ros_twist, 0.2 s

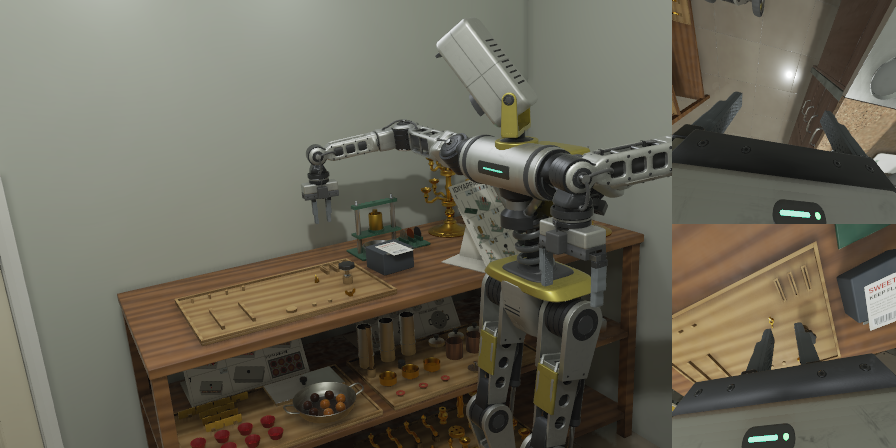R 316 -613 201, 0 0 -100, -99 17 0, 30. L 286 443 299, 0 0 -100, 0 100 0, 110. Base. Camera 1091 1278 774, -38 -88 -28, -90 42 -9

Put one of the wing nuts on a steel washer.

right_twist: {linear: {x: 0.104, y: 0.072, z: -0.201}, angular: {x: 0.02, y: -0.02, z: -0.18}}
right_gripper: {position: 0.030}
left_twist: {linear: {x: 0.000, y: 0.000, z: 0.000}, angular: {x: 0.00, y: 0.00, z: 0.00}}
left_gripper: {position: 0.110}
cmd_vel: {linear: {x: 0.000, y: 0.000}, angular: {z: 0.00}}
